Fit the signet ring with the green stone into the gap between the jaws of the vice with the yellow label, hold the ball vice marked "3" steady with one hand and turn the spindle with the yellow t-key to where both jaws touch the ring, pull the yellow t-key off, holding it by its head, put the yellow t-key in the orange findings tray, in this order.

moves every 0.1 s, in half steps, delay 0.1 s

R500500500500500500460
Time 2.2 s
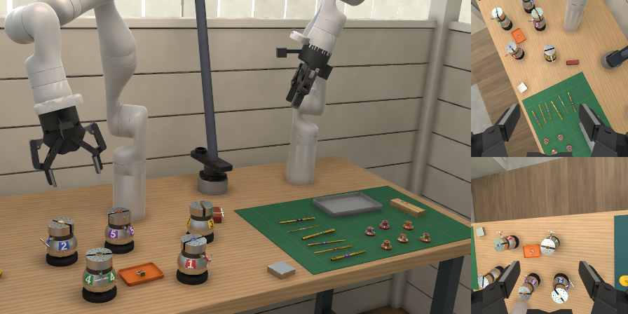C518 R426610543528595489412521457086e429512623 L542586636465593493494506600085e562511720

R504506503502500502460 L504496503
R509514507503498504460 L507490505
R522532517507494509463 L517480510
R533550526510492513500 L524470517
R544566536516490518500 L533458524
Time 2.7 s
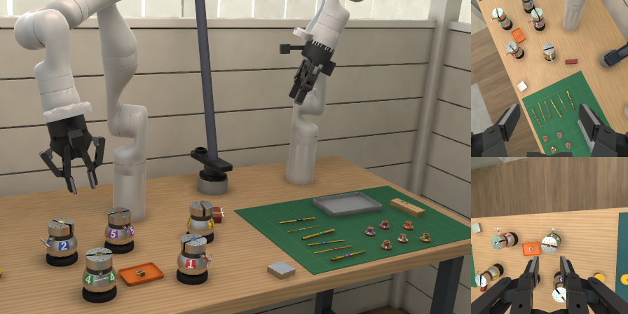C518 R431617547522597495413518455032e432512622 L545581638465593493494506600085e563511722

R551578543517488522500 L541450529
R557584546519488525500 L543450528
R557584546519488527500 L535458525
R557584546519486527500 L526470519
R557584546519486525500 L517482510
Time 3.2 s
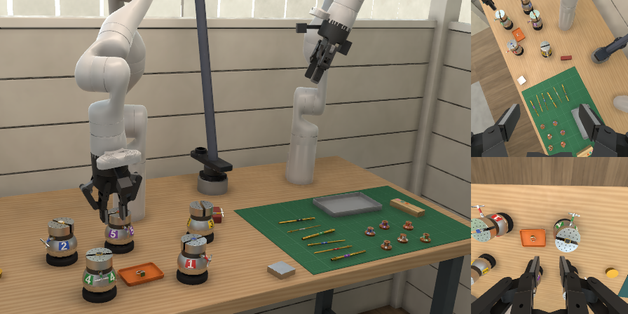C518 R444638558502599513415508448032e441515615 L554570645465593492494506600085e566509726

R553582545519488523500 L507490505
R547578540515488522500 L504496503
R538572531512490518500
R527566522509494511500
R515554512505498507500
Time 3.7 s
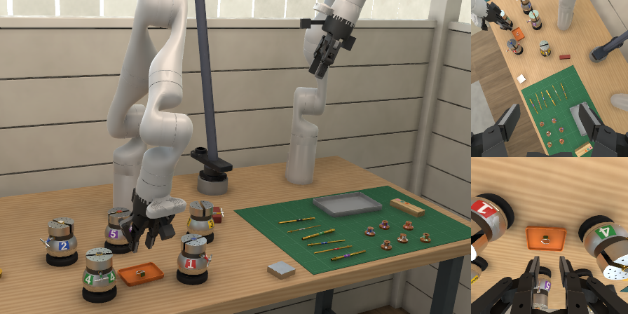C518 R457661569480594527420500439032e463528600 L556568646465593493494506600085e567509727

R507542507
R502530500
R500520500
R500508500
R500502500500498500500
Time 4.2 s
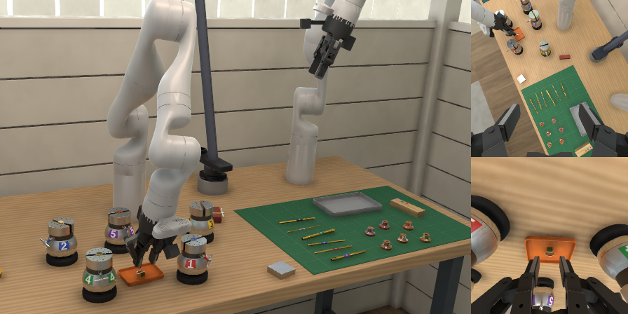C518 R458669570479594528420500439032e466533596 L556568646465593493494506600085e567509727

hold
hold
R500506498
R500512498500502500500
R498520500
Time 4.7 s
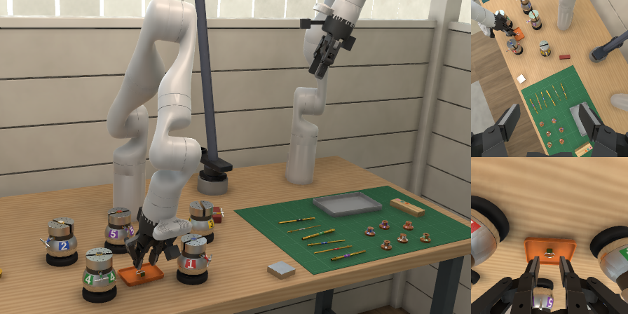C518 R458670569478594528421500439032e466533595 L556568646465593493494506600085e567509727

R498522500
R500522502
R502520500
R500516500
R500510500
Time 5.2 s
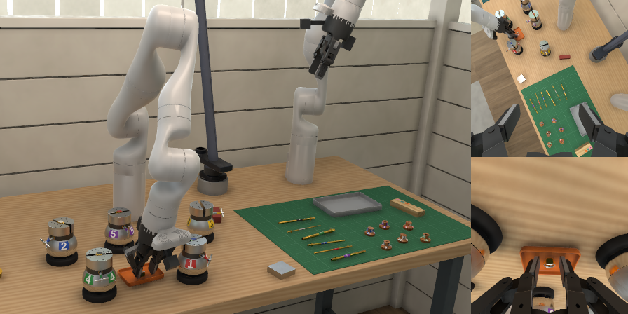C518 R458676570478593528420500439032e468537592 L556568646465593493494506600085e567509727

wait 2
R500500500
hold
R500500500500502500500
hold
R500500500500500500477
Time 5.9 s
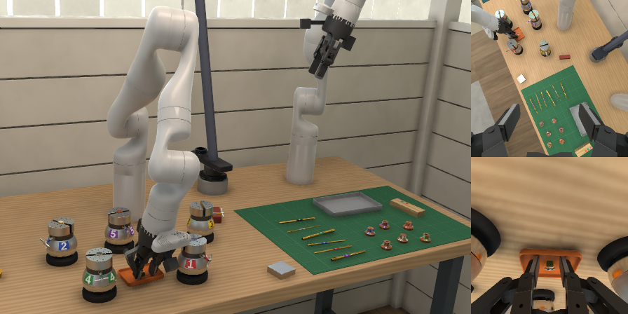C518 R458677570479594528420500440032e468537591 L556568646465593493494506600085e567509727

R500500500
hold
hold
hold
hold
R500500500500500500495
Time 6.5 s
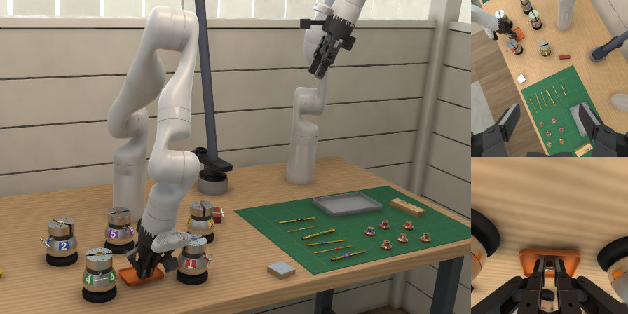C518 R458677570479594528420500440013e468537591 L556568646465593493494506600085e567509727

R500500500500500500504
hold
hold
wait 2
R500490500
R500478500
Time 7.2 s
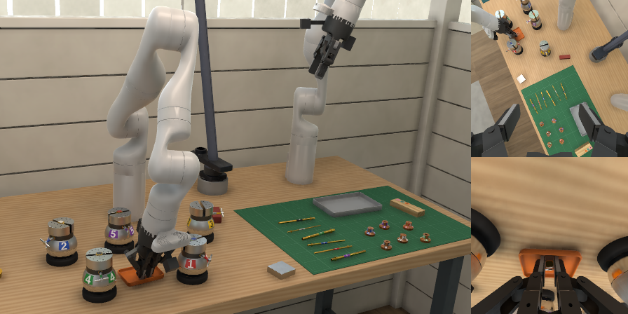C518 R458677570479594528420500440013e468537591 L556568646465593493494506600085e567509727

R502462500496502499500
R505450507494506501500
R510448519487514504500
R514456528479522507500
R518470533475524509500
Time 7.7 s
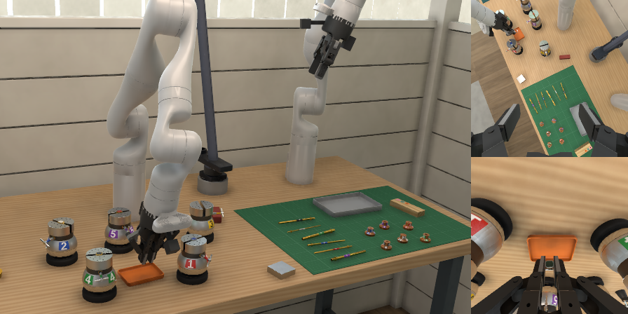C518 R459665573479595523415494447013e467526605 L556568646465593493494506600085e567509727

R518480533475524509500
R518486533477524509500
R518486533477524509500
R516490532477524509500
R516490528477522507500
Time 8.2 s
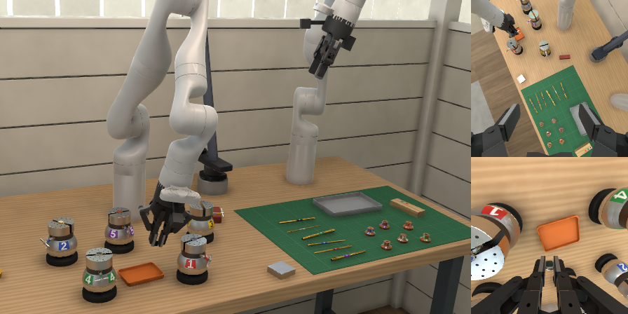C518 R464660581475597507407479469013e471520621 L556568646465593493494506600085e567509727

R516488528479520507500
R515488526479520509500
R515490526479520507500
R514490528481520508500
R514490528481520508500e534506563
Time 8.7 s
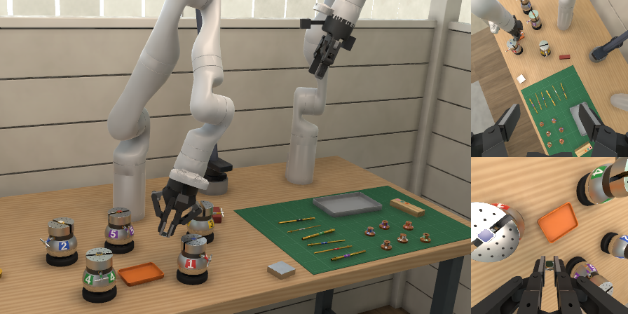C518 R468657588469595492405469495013e477517638 L556568646465593493494505600085e567509727

R514490528479520509500e538510565
R516490528479522509500
R514490530479522509500
R516490530477522509500
R516488532475524509500
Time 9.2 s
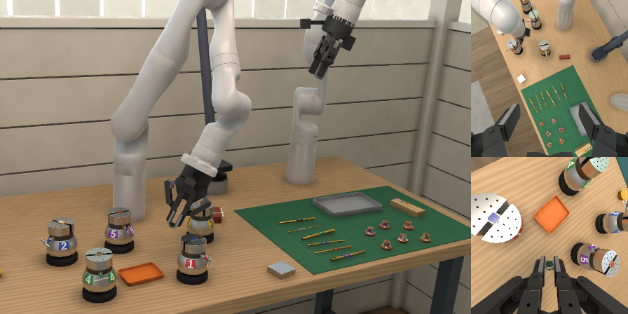C518 R473653597459589480410464524013e488520659 L556568646465593493494505600085e567509727

R520488535475526509500
R519488537474528511500
R521486541470530512500
R522484545468534512500
R526482548466536512500
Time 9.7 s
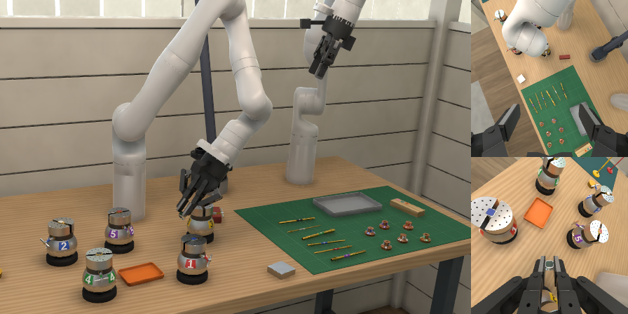C518 R478649608445578470424468557013e498530680 L556568646465593493494505600085e567509727

R526482552464538513500
R527482554462540515500
R527484552464540515500
R526488550466538514500
R520494545470534512500
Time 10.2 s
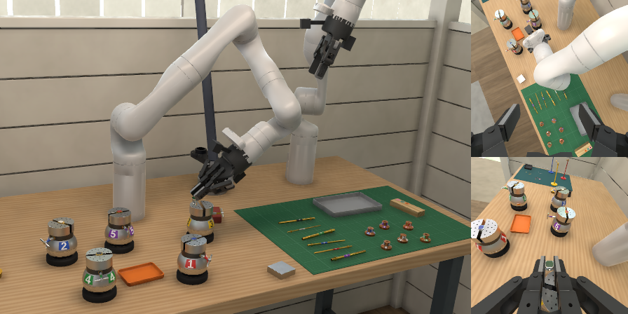C518 R485644621427560468450486586013e508546697 L556568646465593493494506600085e567509727

R516506532479528509500
R510514519487518506500
R503516508494510503500
R502514502
R500508500
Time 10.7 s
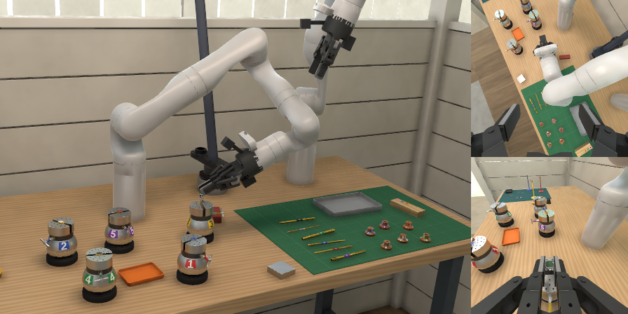C518 R489645629417549473470501595013e516562702 L556568646465593493494506600085e567509727

hold
hold
hold
R500502500
R502504500
R502506498502500502500
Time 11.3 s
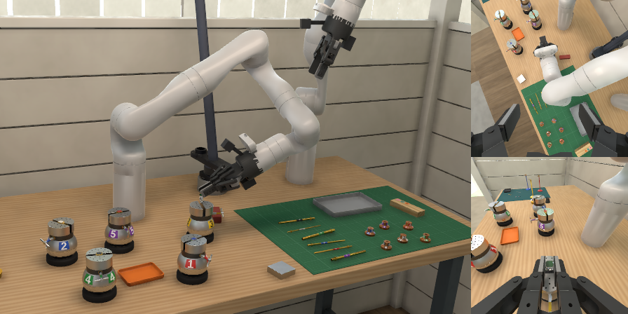C518 R489647629417549474470501596013e517562702 L556568646465593493494506600085e567509727

R502508498
R500510500
R500510500
R500510500
R500510500
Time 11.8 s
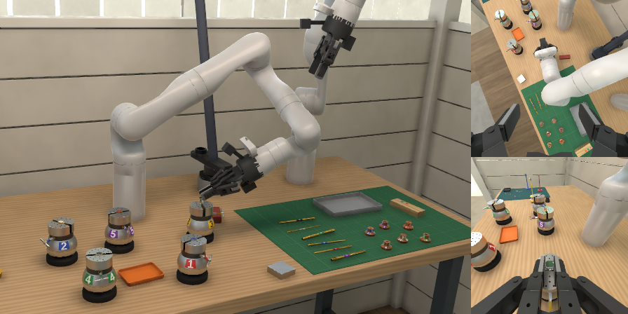C518 R489649629416549474470500596013e518564701 L556568646465593493494506600085e567509727

R500510500
R500510500
R500510500
R500510500
R500508500
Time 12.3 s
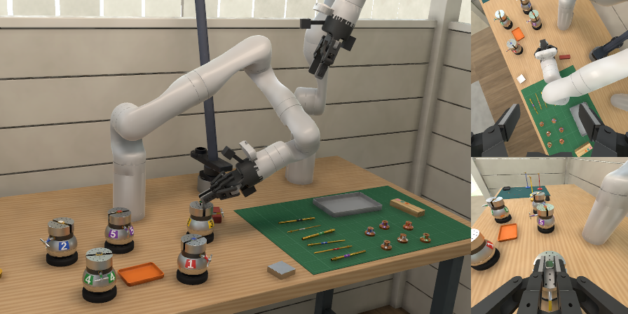C518 R489652629417549474470500596013e519566701 L556568646465593493494506600085e567509727

hold
hold
R502500500500500500518
hold
R500500500
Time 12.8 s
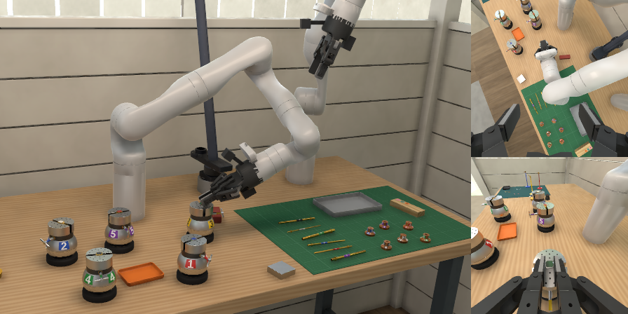C518 R489653629416549474470500596013e520567701 L556568646465593493494506600085e567509727

hold
hold
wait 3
R500492500500502498540 L500500500500500500460
R498484500500504498540 L500500500500500500460
R496476499496512497540 L500500500500500500460
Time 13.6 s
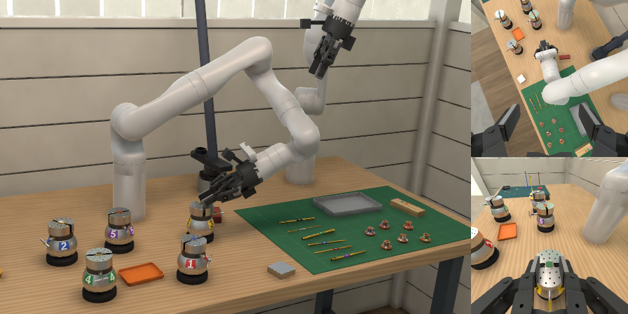C518 R489652629417549475471500596031e519566701 L556568646465593493494506600085e567509727

R496474499494522497540
R494480497493534495523
R492488497489546494500 L500500500500500500460
R490494497487554492500 L500500500500500500473
R492500497489556492500
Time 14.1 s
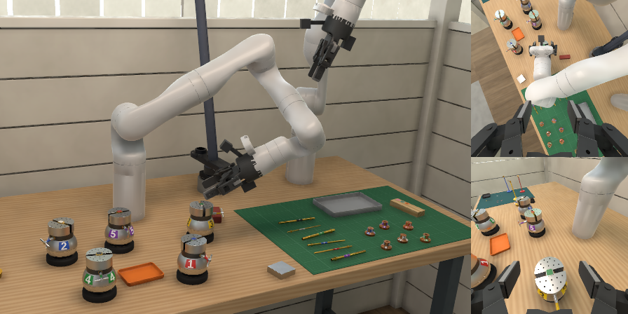C518 R488646629415552497502508600085e524565688 L556568646465593493494506600040e567509727

R493500495489556492500
R491500495487556492500
R490500497487556490500
R492500497487556490500
R495500495487556490500
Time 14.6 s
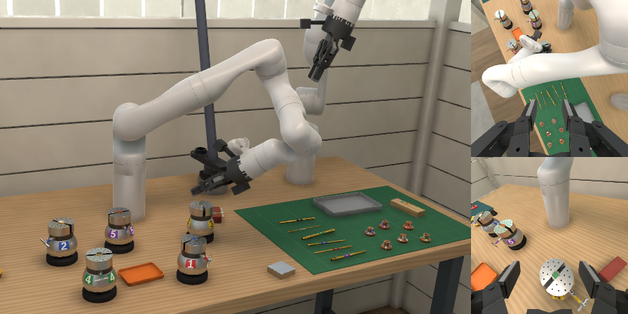C518 R485646628428561533553518583085e527564669 L556568646465593493494506600040e567509727

R495500495487556490500
R495500495487556490500
R495500495489556492500
R495498495489556492500
R495498493487554490500 L500502500
